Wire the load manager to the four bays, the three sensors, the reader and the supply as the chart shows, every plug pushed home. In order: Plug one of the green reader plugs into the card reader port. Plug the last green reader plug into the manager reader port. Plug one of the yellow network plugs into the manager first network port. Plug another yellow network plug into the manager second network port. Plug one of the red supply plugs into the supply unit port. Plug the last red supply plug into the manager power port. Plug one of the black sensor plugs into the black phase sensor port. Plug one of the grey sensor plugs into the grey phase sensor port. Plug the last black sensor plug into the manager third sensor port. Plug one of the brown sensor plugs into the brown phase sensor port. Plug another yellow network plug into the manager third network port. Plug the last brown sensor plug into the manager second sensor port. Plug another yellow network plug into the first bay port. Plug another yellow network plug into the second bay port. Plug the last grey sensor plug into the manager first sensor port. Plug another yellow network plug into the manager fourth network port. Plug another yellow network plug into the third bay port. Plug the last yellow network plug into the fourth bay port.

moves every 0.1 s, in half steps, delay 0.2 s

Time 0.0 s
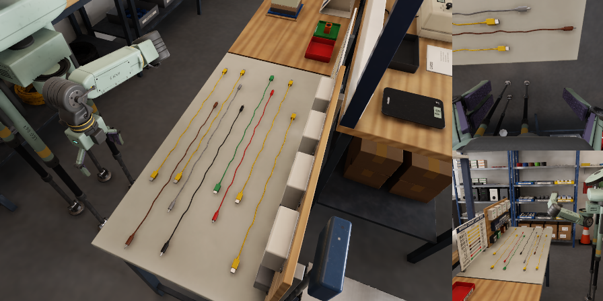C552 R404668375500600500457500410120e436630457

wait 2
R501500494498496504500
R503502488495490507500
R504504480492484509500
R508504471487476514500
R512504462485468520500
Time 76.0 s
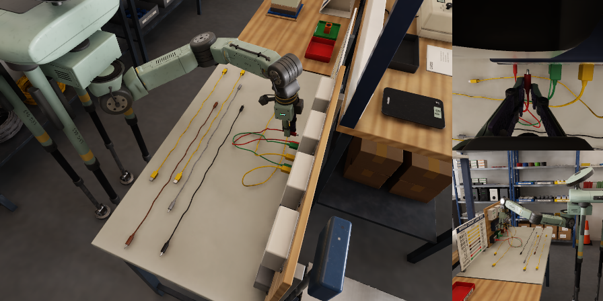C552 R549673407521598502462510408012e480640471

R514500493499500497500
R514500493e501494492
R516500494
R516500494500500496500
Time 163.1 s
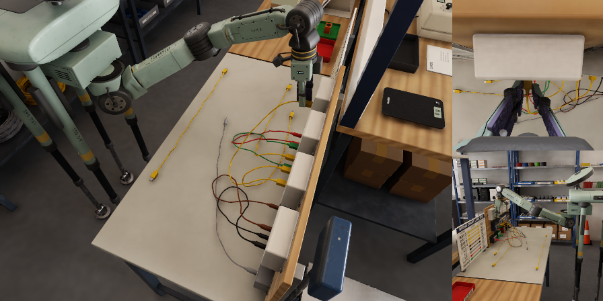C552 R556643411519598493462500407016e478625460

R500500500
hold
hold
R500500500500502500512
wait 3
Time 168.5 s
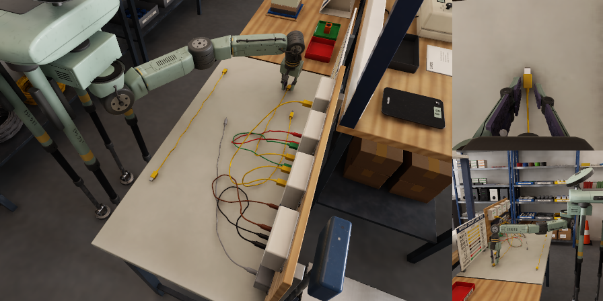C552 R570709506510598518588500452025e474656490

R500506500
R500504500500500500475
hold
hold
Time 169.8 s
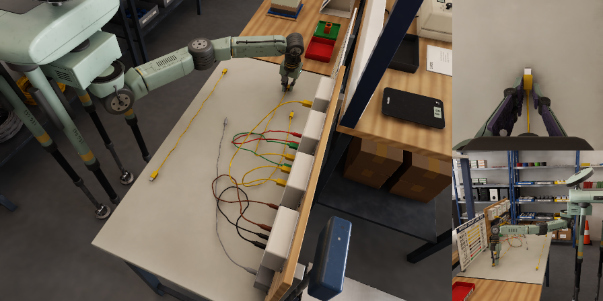C552 R569708506511598518586500449016e472655492

R496398483500532500500e495448496
R488402467500532500500e485446505
R478416445500528500500e481452514
R472430427500524500500
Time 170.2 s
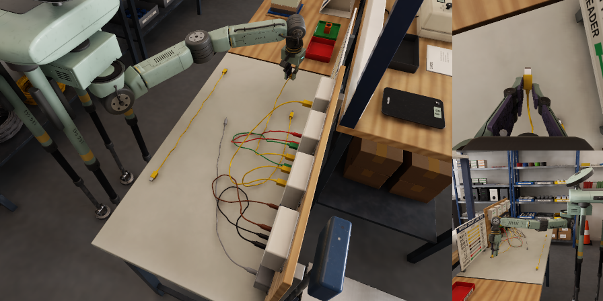C552 R569688504515598516573500432016e471645491

R469440415499522502500
R468448412499520502500
R467448410499520502500e487470501
R465448409499520502500
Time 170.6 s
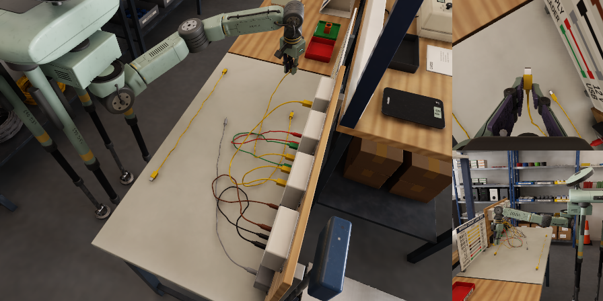C552 R563673488517598513560500420016e466638494

R465448409497520501500
R466450407497520501500
R467448408499520502500e500472480
R467448410499520502500e502468475
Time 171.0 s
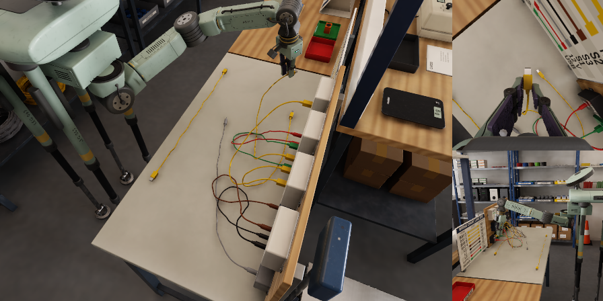C552 R555662469519598510547500412016e465632493

R467450410499518502500e503470473
R467448410500520500500e507472468
R468448411500520500500e508474466
R467450410499520502500e508474462
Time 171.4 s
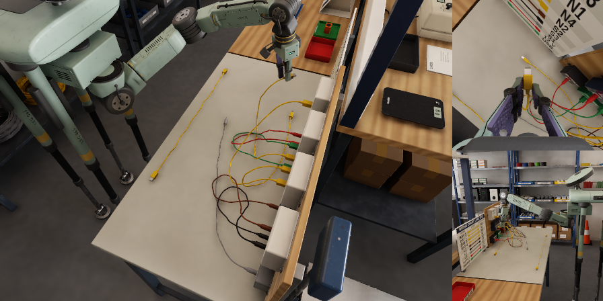C552 R548650450520598508534500406016e465625488

R466456407499520502500e508476460
R463464404500520500500e511480459
R463476402500522500500e513486460
R462486399499522502500e516492457
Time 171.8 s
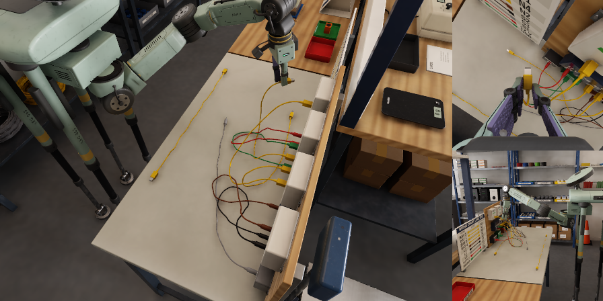C552 R541640430521598504519500402016e467620479

R462494399497522501500e515494459
R461500397498524499500e514494458
R462504399500524500500e515496454
R469506400500524500500e518500447
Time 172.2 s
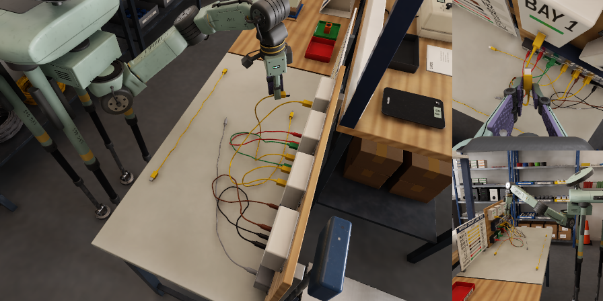C552 R533638408521598501503500400016e471618470

R486510405500528500500e519506445
R508514419497532501500
R525518441497532501500
R534518462500526500500
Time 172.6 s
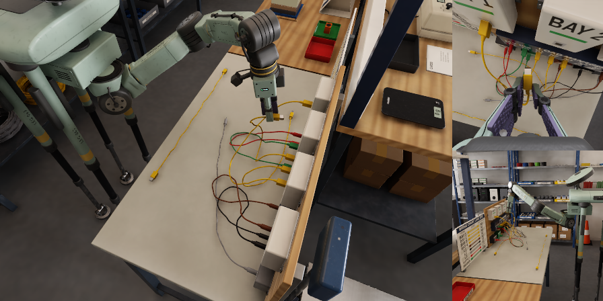C552 R528639387521598497483501402016e475619457

R529512478501520498500
R523508486499514497500
R516506494498508499500
R512504498500504500500
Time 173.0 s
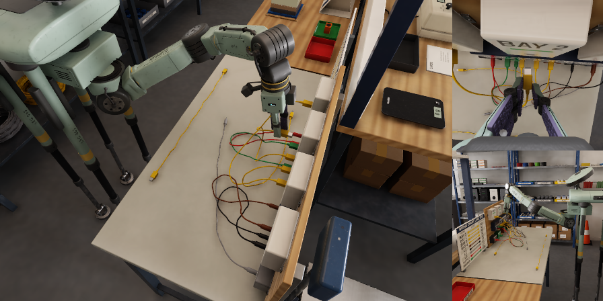C552 R534642379519598493465500406016e478623451

R505502498500504500500
R503502497
hold
hold
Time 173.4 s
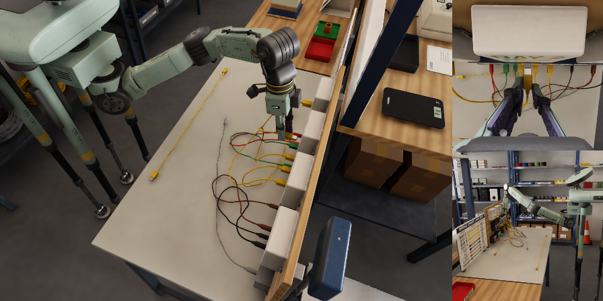C552 R536643379519598492462500408016e478623450

hold
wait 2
R507498499
R512498497
R513500495
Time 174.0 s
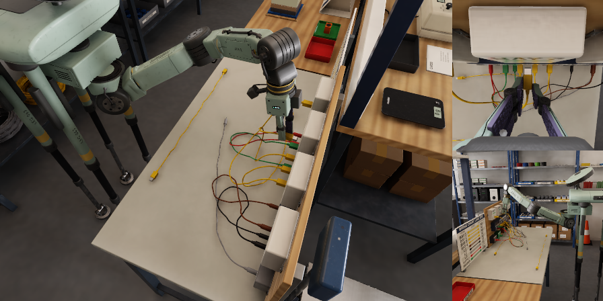C552 R537643378519598492462500408016e478623449

R513500495501500498500
R513500495
R513500495499498497500
R516500494
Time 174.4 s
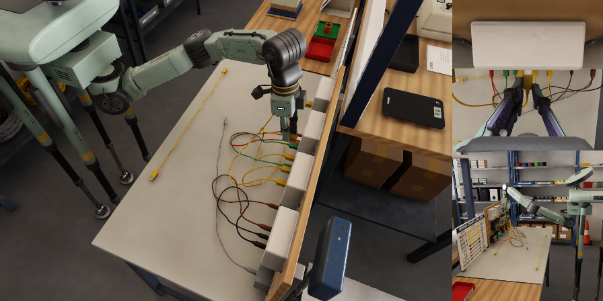C552 R539643377519598493462500408016e479624446

R516500494499500497500
R518500493
R518500493498500495500
R507500499e498492506
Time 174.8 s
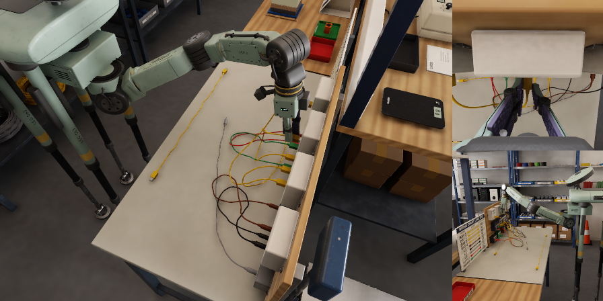C552 R541643377519598493462500408016e479624443

R500500500499500497500
hold
hold
hold
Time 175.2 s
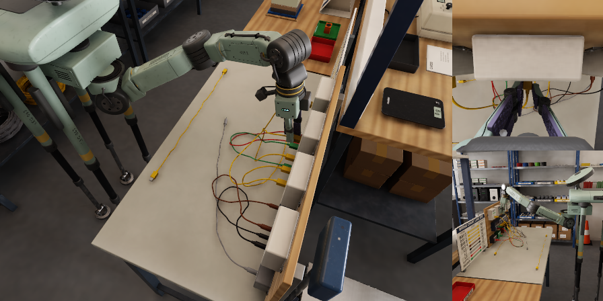C552 R541643376519598493462501407016e478623444

R500500500500500500512
hold
hold
hold
hold
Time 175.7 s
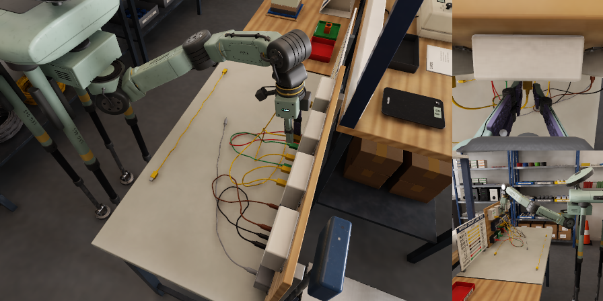C552 R541643376519598493462501407027e478623444

hold
R494492504500496500500
R481480509500488500500
R469470517500482500500
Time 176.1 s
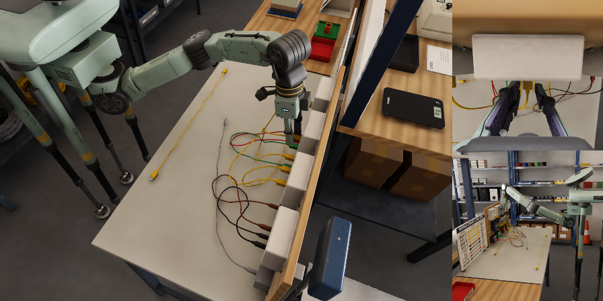C552 R541643377519598493463501407028e478623444

R461466525500476500500
R460476533500470500500
R459486539502468501500e484480543
R465502546502468501518e483486549
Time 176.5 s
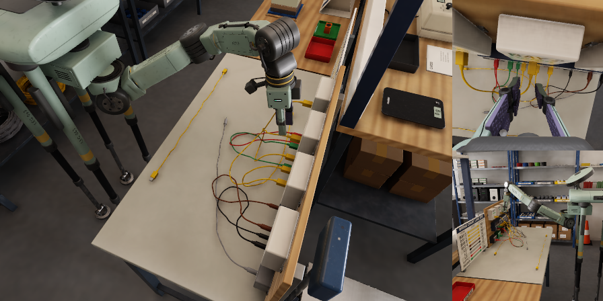C552 R533636382521598496480500402028e476619451

R468518554502468501500e487496557
R470532559503468503500e487504562
R469540563503466503500
R468546565503464503500
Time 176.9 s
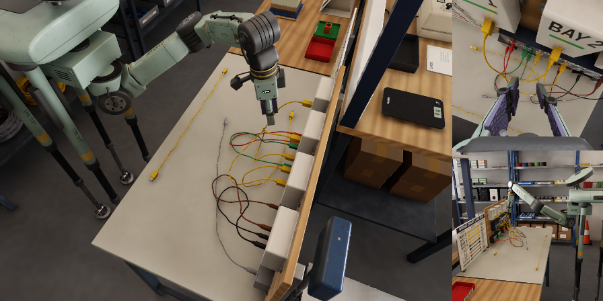C552 R526639393521598503504502400041e472617463

R467552567503464503500
R470554565503464503500
R469556567503464503500e474512561
R467556567501464503500e472510560
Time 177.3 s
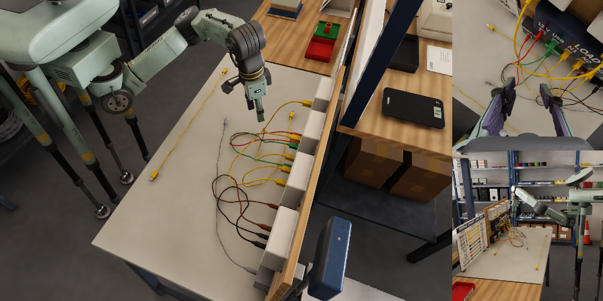C552 R519650407519598510530504405046e469620477

R468556565501464503500e472512555
R468556565503464503500
R467556567503464503500
R468554565503464503500
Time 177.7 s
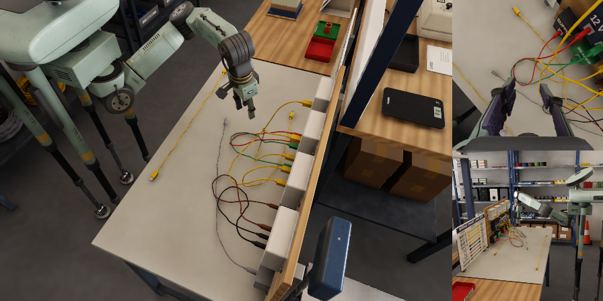C552 R512662421514598516555505416046e462623490

R466554564503464503500
R466554564501464503500
R468556565500464504500e461514546
R470554561500464504500
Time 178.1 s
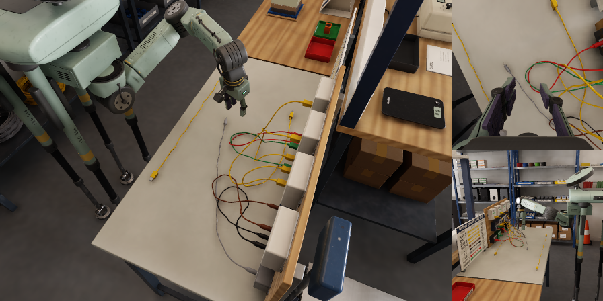C552 R505674435508598520575507434046e455627501

R472556555501464503500
R476558546501464503500
R483558536501464503500
R487556525501466503500
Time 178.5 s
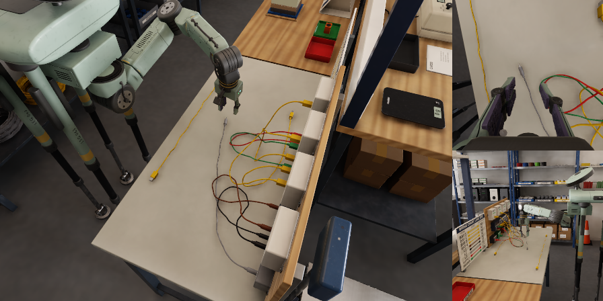C552 R499687447500598521590509457046e448631509

R492548514500472500500
R495538507500478500500e501506503
R498526504500484500500
R500516500500490500500
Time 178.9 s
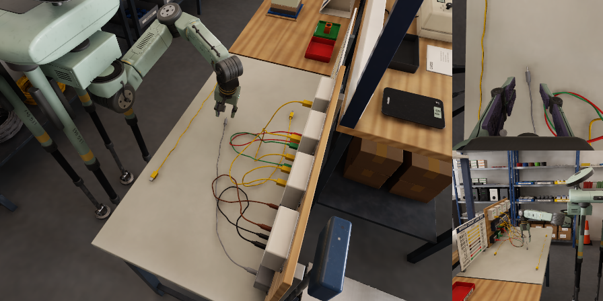C552 R497697451495598521597510477046e447634511

R500512500500494500500
R500508500500496500500
R500504500
R500502500
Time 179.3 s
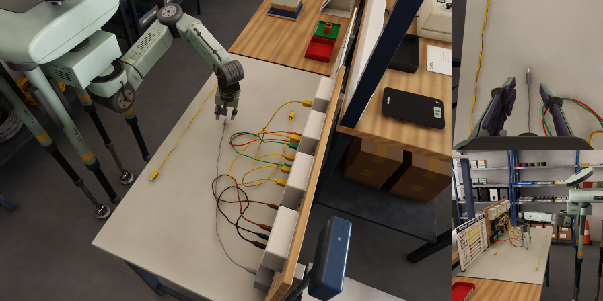C552 R497700451494598521598510483046e447635511

hold
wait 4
R498522499500498500475
R498540499500496500500
R499542497
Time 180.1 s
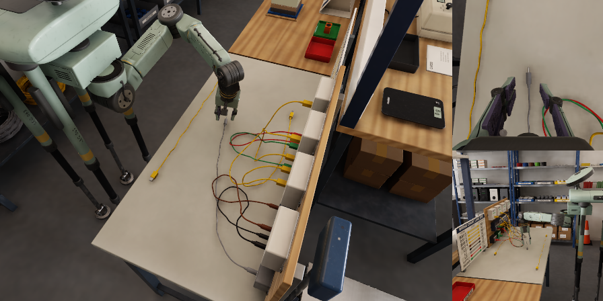C552 R497701451494598521598510483046e448636511

R499534497500498500500
R498524499
R499516502
R500510500
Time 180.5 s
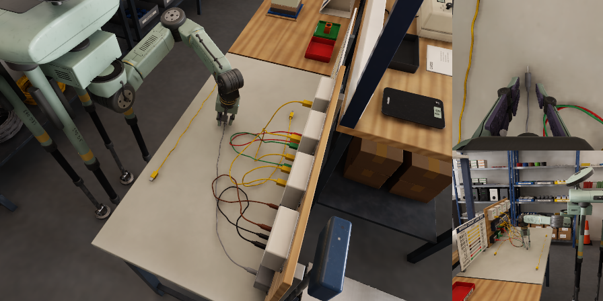C552 R496709451493598521598510485022e449640512

R500508500
hold
hold
R500506500499500502479
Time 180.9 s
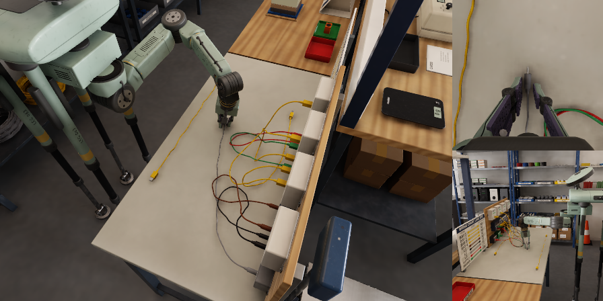C552 R496711451493598521598510485021e449640512

hold
hold
hold
hold
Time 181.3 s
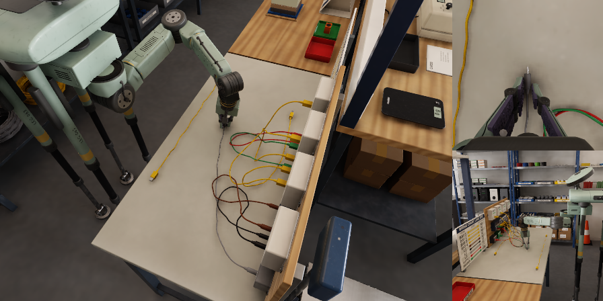C552 R496711451493598520598510485012e449641512

hold
hold
hold
R500482500500508500500e498486495
